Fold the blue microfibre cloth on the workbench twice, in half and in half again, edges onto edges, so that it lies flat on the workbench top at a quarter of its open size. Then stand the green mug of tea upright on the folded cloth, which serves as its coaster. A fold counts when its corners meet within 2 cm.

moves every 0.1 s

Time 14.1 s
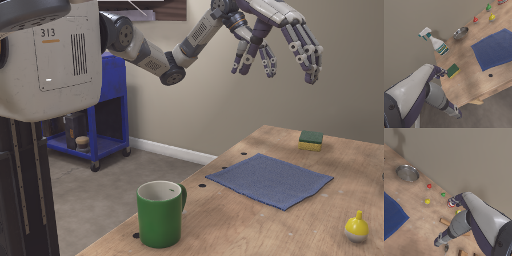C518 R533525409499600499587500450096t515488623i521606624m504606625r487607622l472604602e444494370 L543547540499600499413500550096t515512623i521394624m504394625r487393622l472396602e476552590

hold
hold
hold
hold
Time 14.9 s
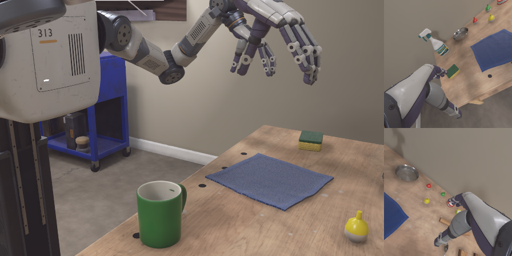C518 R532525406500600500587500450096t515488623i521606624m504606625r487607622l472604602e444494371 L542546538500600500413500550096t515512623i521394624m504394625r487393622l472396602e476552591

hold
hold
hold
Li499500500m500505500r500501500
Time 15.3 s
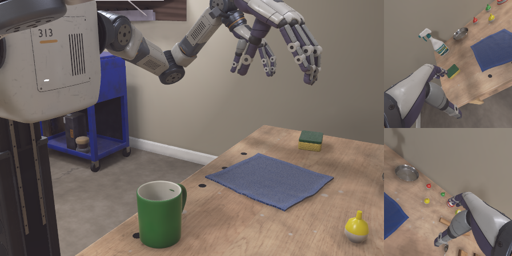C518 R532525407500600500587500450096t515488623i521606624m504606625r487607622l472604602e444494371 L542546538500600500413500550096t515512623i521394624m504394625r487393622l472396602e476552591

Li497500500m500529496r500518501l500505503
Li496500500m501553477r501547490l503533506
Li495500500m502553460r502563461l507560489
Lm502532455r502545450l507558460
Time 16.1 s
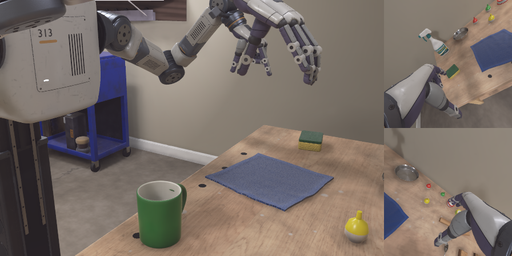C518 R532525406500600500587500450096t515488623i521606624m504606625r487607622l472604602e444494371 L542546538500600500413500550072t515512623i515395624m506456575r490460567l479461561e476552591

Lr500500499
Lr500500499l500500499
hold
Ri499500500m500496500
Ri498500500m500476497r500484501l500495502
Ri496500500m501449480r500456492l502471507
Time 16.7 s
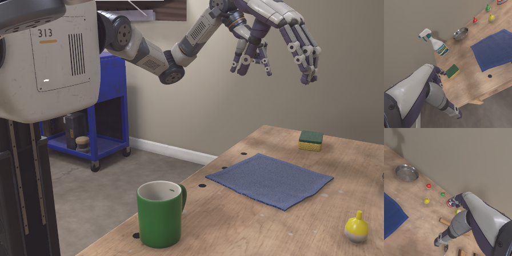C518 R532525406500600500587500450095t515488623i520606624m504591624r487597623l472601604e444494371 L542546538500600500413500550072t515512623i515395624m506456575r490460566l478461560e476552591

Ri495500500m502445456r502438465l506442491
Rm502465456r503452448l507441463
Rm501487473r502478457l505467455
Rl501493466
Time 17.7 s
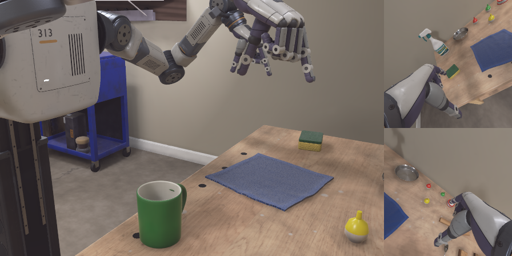C518 R532525406500600500587500450071t515488623i515604624m506543574r490540567l479539560e444494371 L542546538500600500413500550072t515512623i515395624m506456575r490460566l478461560e476552591

Rr500501499
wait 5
Le503505495
Le506510491
Le508513488
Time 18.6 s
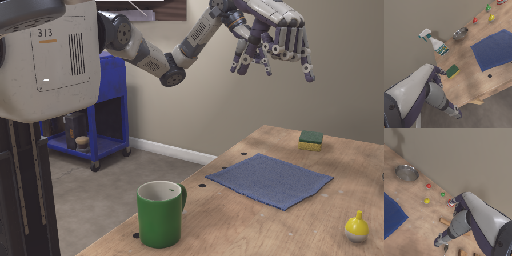C518 R532525406500600500587500450071t515488623i515604624m506543574r490540566l479539560e444494371 L542546538500600500413500550072t515512623i515395624m506456575r490460566l478461560e477554589

R501501501t500510501i500489501 L501500497t500490502i500516502
R503502505t500512501i500488501 L504500492500502500500t500488502i500517502
R506506510t500514501i500487500 L508501482500504500500t500487501i500515501
R510514516t500512500i500490500 L514503470500506500500t500490500i500511500
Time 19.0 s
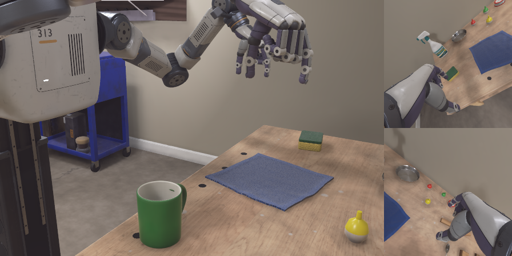C518 R533526409500600500586500450050t515501624i515590625m506543574r490540566l479539560e445495372 L544546533500600500415500553050t515499625i515412626m506456575r490460566l478461560e480554588

R512522518500499501500t500513500i500488500 L519505461501508501500t500491500i500511500e518468505
R512529518501499501500t500513500i500488500 L521508457501509501500t500490500i500511500e522466501
R510531516t500512500i500489500 L521510456500510501500t500490500i500511500e524469496
R508532515t500510500i500488500 L520511456500509500500t500491500i500512500e526481488
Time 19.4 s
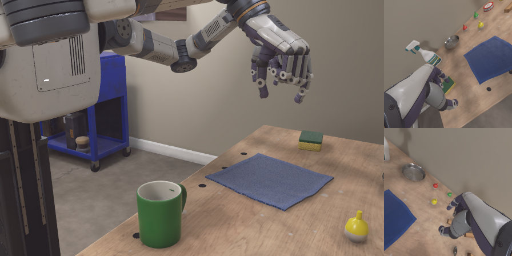C518 R537537416499600501587501451028t515516624i515576626m506543574r490540566l479539560e450499376 L552549517498600502422497563031t515487625i515426626m506456575r490460566l478461560e488542588

R508531514500499501500t500509500i500489500 L520512457500509500500t500491500i500506500e529498477
R508532512t500509500i500494500 L520514457500509500500t500491500i500506500
R508533512t500501499i500496499 L521517455500510500500t500490500
R508534512501500500500t501513497i502484496m500500498r500500498l500501498 L521519455500510500500t500494499i501510498m500500499r500500499
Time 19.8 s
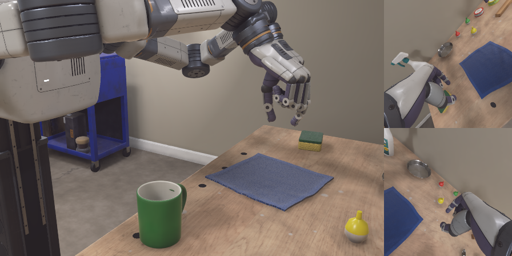C518 R541550421498600501587502451016t515524624i516567625m506543574r490540566l479539560e454505380 L560555500498600503431496572017t515477625i515433626m506456575r490460566l478461560e500544576

R507534510501500501500t500501500i500497500m500501500r500500499l500501500 L520520456500510500500i500501499r499500500
R506534510501499501500t501515497i502487496m500500498r500500498l500500499 L519521458500510500500t500497500r499500500
R505534510t499497502i498508502m500500501r500500501l500500501 L519523460500510500500i499496501r500500501
R505535510t499497501 L518525460500509500500
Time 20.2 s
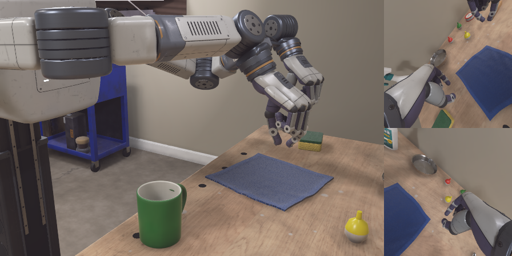C518 R543563425496600502588504452005t515532623i516560624m506543573r490540565l478539559e456512384 L567564484497600504441496581013t515473625i515434625m506456574r490460566l478461560e508551560

R505536508 L518527462501509500500
R505536507501499501500l501500500 L517529463501510500500
R505535507 L516532465500509500500r500500499
R504535507 L515534467500506500500
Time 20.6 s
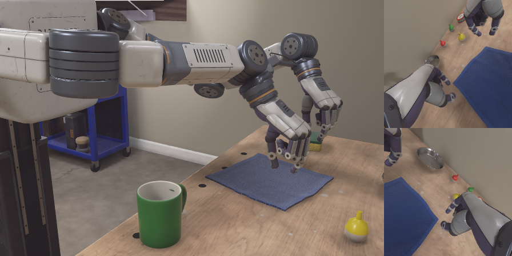C518 R545577428495600503588505453012t515527624i515566626m506544574r490540566l479539559e458519387 L574576470497600505452494587013t515473625i515434626m506456574r490460566l478461560e512554545

R503532506 L513534472500503499500
R502528505 L510532479
R501522503 L506526486
R501514502e499515503 L503518492
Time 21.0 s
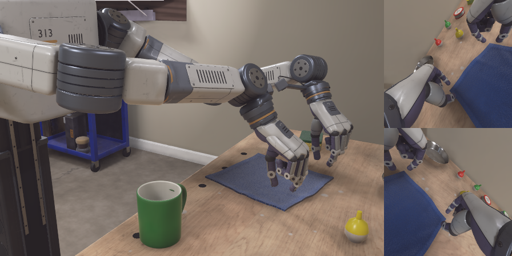C518 R546588429495600502588505453012t515527624i515566626m506544574r490540566l479539559e459525390 L577587462498600505453494588013t515473625i515434626m506456574r490460566l478461560e512558537

R500508501e500512502 L502511496
R500503500e500507501
hold
R500500500
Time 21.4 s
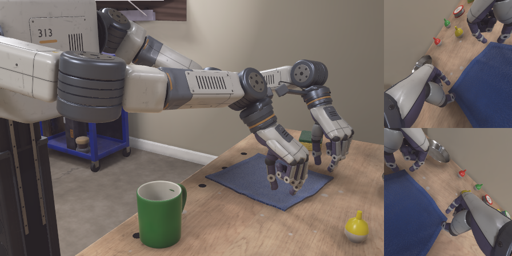C518 R546589429496600503588505453012t515527624i515566626m506544574r490540566l479539559e459528390 L578589461498600505453495588013t515473625i515434626m506456574r490460566l478461560e512559536

hold
hold
R501507499 L502507500
R502515498 L503514500500500501500
R502518499 L503518500
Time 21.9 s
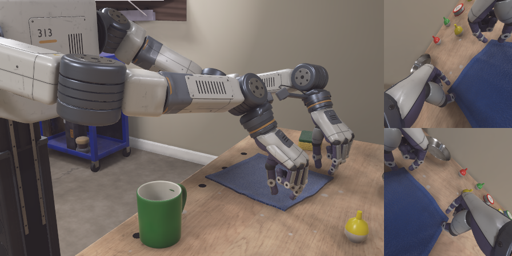C518 R546593429496600503588505453012t515527624i515566626m506544574r490540566l479539559e459529391 L578592461497600505453494588013t515473625i515434626m506456574r490460566l478461560e512559535

R502515500 L502515500
R501510500 L501510500
R500506500 L500506500
R500503500 L500504500
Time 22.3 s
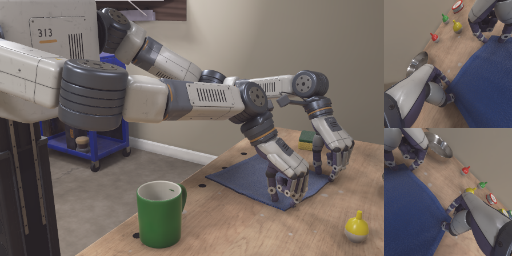C518 R547596429496600503588505453012t515527624i515566626m506544574r490540566l479539559e459532392 L579596461497600505453494588013t515473625i515434626m506456574r490460566l478461560e511560535

R500504500i500501500 L500504500
L500504500
Rt500504500i500497500 L500504500t500495500i500504500
R500504500t500505500i500496500 L500505500t500494500i500505500
Ri500495500 Lt500497500i500504500
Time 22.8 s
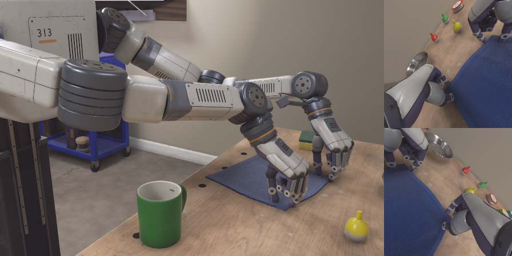C518 R547596429496600503588505453009t514529624i515564626m506543574r490540566l479539559e459532392 L579596461498600505453495588009t515470625i515436626m506456574r490460566l478461560e511561534

Rt500502500i500498500 Lt501493498i501507498
R500505499t501507498i501493498m500500499r500500499l500500499 Lt501488497i502511497m500500497r500500497l501500497
Rt502512497i502489497m500500497r500500497l500500497 Lt501485496i502513496
R500504499t502513496i502488496 Lm500500497r500500497
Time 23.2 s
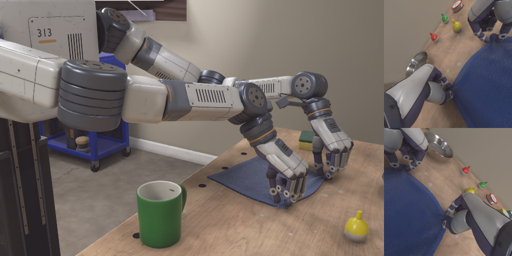C518 R546596429496600503588505453001t515534623i516557624m506543573r490540565l479539558e459532392 L578597461497600505453495588000t515462623i517445624m506456572r490460564l479461557e511561534

Rm500500497r500500497 Lt501491497m500500497r500500497l501499497
R501504499m500500497r500500497l501501498 Li501507498m500500497
Rt500508498m500500497l501501498 L501504500t501491497m500500497r500500497
Rm500500497r500500497l501501498 Lm500500497r500500497l500500498
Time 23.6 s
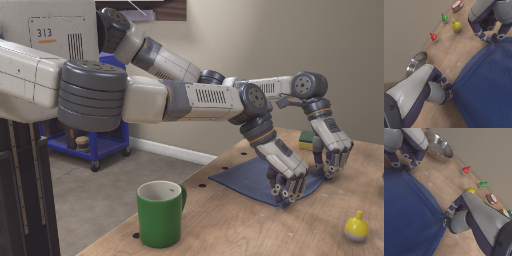C518 R546597429496600503588505453000t516537623i516555624m506544569r490540561l479540555e459532392 L578597461497600505453494588000t515462623i516445624m506456568r490460561l479460555e511561534

Ri501493498m500500497r500500497l500500498 Lt501490497i501508497m500500497l500500498
Rm500500497l500500498 Lm500500497r500499497l500500498
Rm500500497r500501497l500500498 Lm500500497l500499498
Rt500509497i501492497m500500497l500501498
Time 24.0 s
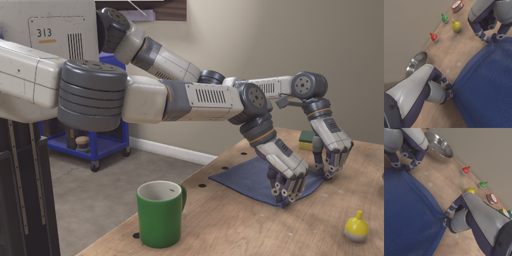C518 R546596429496600503588505453000t516537623i516555624m506544566r490540558l479541553e459532392 L578597461497600505453495588000t515462623i516445624m506456565r490459557l479460552e511561534

Lm500499498r499499499
R500503499m500501498r500501499l500501499 L501503500l500499499
R500499500 L500499501r500499499
R498492501499500500500r499501499e498503497 L499492502499500500500r500498499
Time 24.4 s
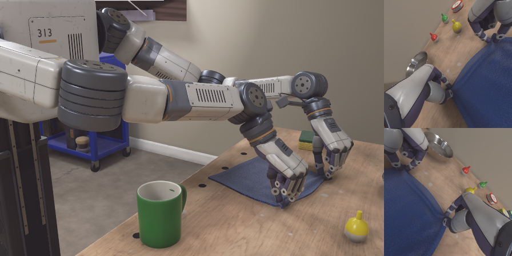C518 R546596429496600503588505453000t516537623i516555624m506545563r490542556l478542551e459532392 L578596462497600505453494588000t515462623i516445624m507455563r490458556l478458551e511561535

R495482505r499502499e498501496 L496482506
R491473510498500498500e499495495 L491472510498500498500
R485467516496500496500 L485467516496500496500
R480469522495500495500 L480469522495500495500
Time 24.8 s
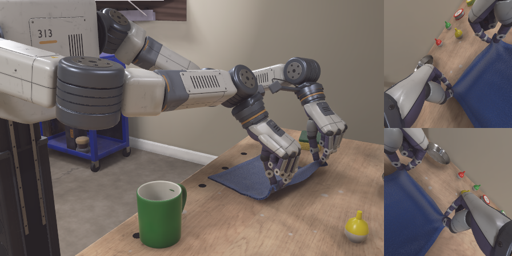C518 R542586434499600499588500453000t516537623i516555624m506545563r490543556l478542551e459530390 L574586466501600501453500588000t515462623i516445624m507455563r490457556l478458551e510560541

R475474527495500495500 L476475527495500495500
R473483530495500495500 L473483530495500495500
R471491532494499495500 L471491531494500495500
R470499533494500495500 L471498532494500495500
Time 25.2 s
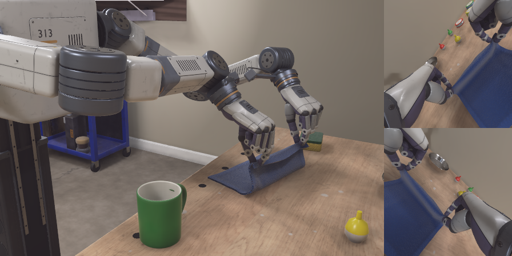C518 R532580445507599492588490454000t516538623i516555624m506545563r490543556l478542551e460526391 L564580477509599494453510588000t515461623i516445624m507455563r490457556l478458551e503560559

R470506533494500495500e506508517 L470506532495500496500
R472514531495500496500e504523519 L472514531495500496500
R474521528495500496500e502529519 L474521528495500495500
R478525524495500496500e501528519 L478525523495500495500
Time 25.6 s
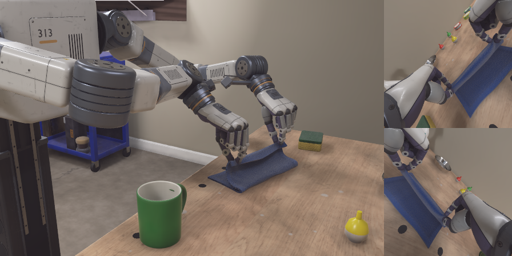C518 R521585457513598485587481454000t516538623i516555624m506545563r490543556l478542551e461532397 L554585489515598487454519587000t515461623i516445624m507455563r490457556l478458551e489558578

R483525517496500496500e499527517 L484525517496500496500
R489522512497500497500e497526513 L489522512497500497500
R493517506498500498500e497518508 L494516506498500498500
R497510503e499509506 L497511503
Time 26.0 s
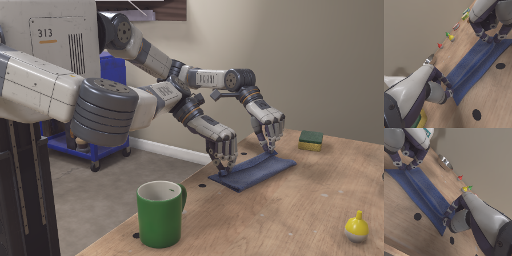C518 R517593461517597481586476455000t516538623i516555624m506545563r490543556l478542551e461542403 L550593492519597483455524586000t515461623i516445624m507455563r490457556l478458551e480558585

R499505501499500499500
R500502500
hold
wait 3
Rt500504499i501496498m500500502r500499501l500499501 Lt501495498i501505498m500501501r500501501l500500501
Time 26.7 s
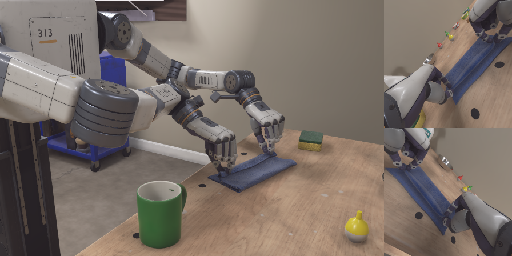C518 R517594461518596480586475455000t516538623i516555624m506545563r490543556l478542551e461542403 L550594493519597483455524586000t515461623i516444624m507455563r490457556l478458551e479558585

Rt500494501i500506501m500499505r500498504 Lt500506500i500494500m500503504r500502504l501502505
Rt499485501i499514501m500500507r500499506l501497505 Lt500515501i499486501m500501509r500502508l501503506
Rt499484501i498516501m500499508r500498508l501498507 Lt500517501i499484501m500501506r500501505l501502506
Lm500500504l500501504
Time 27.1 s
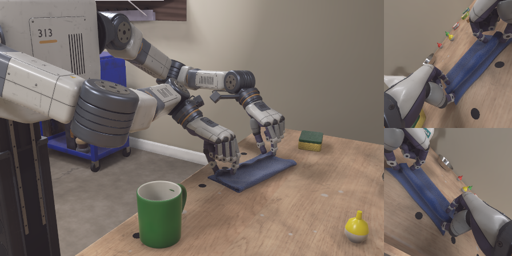C518 R517594461518596480586475455017t515524624i515570625m507544571r490540563l479539557e461542403 L550594493519597483455524586017t515475624i516431625m507457570r490459562l479461557e479558585

Ri499505500m500499504 Lm500500502r500500502l500500503
Ri500501500r500500502l500500502 Lm500500504
Lr500500502
R496496504 L497498503r500500502
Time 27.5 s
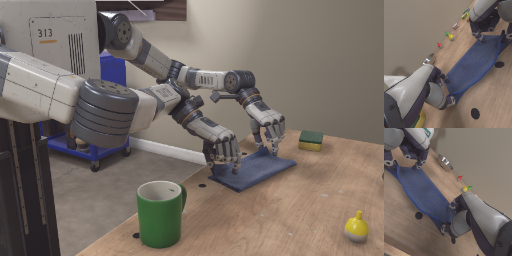C518 R517594461518596480586475455021t515521624i515572625m507543574r490540566l478539560e461542403 L550593493519597483455524586021t515479624i515428625m507457574r490459564l479461559e479558585

R491489508 L493494506
R486473508501498501500 L487484508501504500500t500499500r500501501
R482456504501497502500 L482474507502509500500
R481447488502494503500 L479469496505518500500
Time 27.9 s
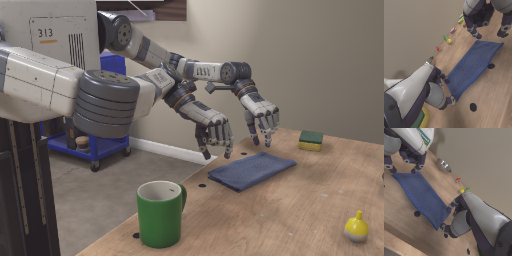C518 R511581463517597482588477458021t515521624i515572625m507543574r490540566l478539560e462538402 L545586496518597483462523590021t515478624i515428625m507457574r490460566l479461560e478552590

R481448472503491504500e493456456 L479471480508526501500
R481457455504489506500e482440438 L480478467510531501500
R480466445504488506500e470441432 L480485460510532501500
R478476440504488506500 L478492458510532501500
